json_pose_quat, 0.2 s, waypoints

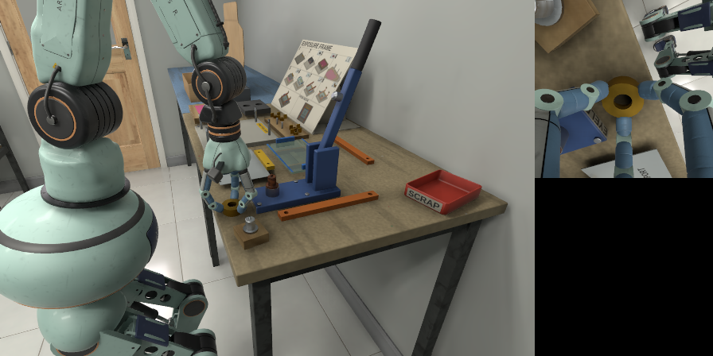R 219 -132 20, 0 1 -100, -57 82 0, 35, tips 0 -26 145, 21 12 145, -23 13 146. Base. Camera 117 -672 374, 28 83 -48, 94 -33 -3
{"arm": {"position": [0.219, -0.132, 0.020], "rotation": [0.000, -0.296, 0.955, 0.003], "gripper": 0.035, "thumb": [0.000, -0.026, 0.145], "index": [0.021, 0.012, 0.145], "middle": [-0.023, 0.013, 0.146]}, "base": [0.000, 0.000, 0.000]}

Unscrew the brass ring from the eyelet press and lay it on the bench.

{"arm": {"position": [0.218, -0.132, 0.019], "rotation": [-0.003, -0.292, 0.957, 0.005], "gripper": 0.020, "thumb": [0.000, -0.019, 0.142], "index": [0.012, 0.006, 0.141], "middle": [-0.014, 0.007, 0.141]}}
